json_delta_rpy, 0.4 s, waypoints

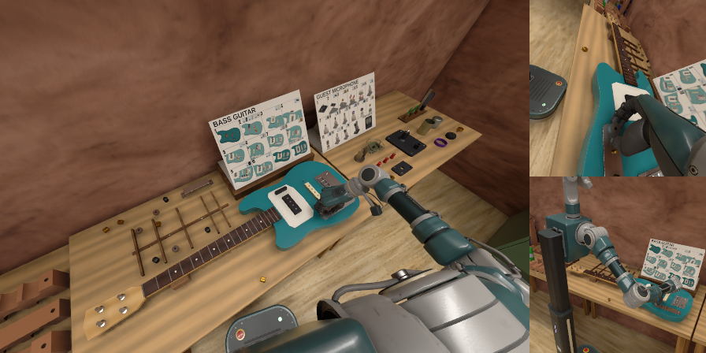R 385 -355 82, -1 0 -100, 27 96 0, 16, tips 15 32 124, 24 63 125, 6 62 124, -10 43 56, -22 42 51. Base. Head -17 53. Camera 123 -28 769, 58 -18 -80, -30 -95 0

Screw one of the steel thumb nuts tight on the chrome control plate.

{"arm": {"position": {"x": 0.3, "y": 0.2, "z": -5.7}, "rotation": {"roll": -0.1, "pitch": 0.0, "yaw": 0.0}, "grip": 0.01, "thumb": {"thumb_x": 1.9, "thumb_y": 16.1, "thumb_z": -5.1}, "index": {"index_x": -1.2, "index_y": -9.3, "index_z": -2.8}, "middle": {"middle_x": -0.2, "middle_y": -6.2, "middle_z": -2.5}, "ring": {"ring_x": -0.2, "ring_y": -0.6, "ring_z": 0.2}, "little": {"little_x": 0.4, "little_y": 0.0, "little_z": 0.0}}, "base": {"forward": 0.0, "left": 0.1, "turn_left": 0.0}, "head": {"pan": -0.1, "tilt": 0.0}}
